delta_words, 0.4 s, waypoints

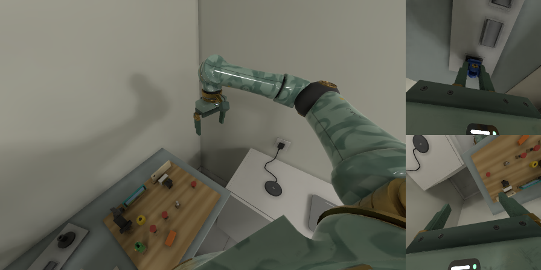R 31 338 433, 1 100 0, -79 1 -61, 110. L -651 700 -90, 0 100 1, 96 0 -27, 24. Base. Camera 1606, 0 67 74, 100 0 0

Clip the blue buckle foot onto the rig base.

R right 0 L right 1 down 7 close 24 B500500500
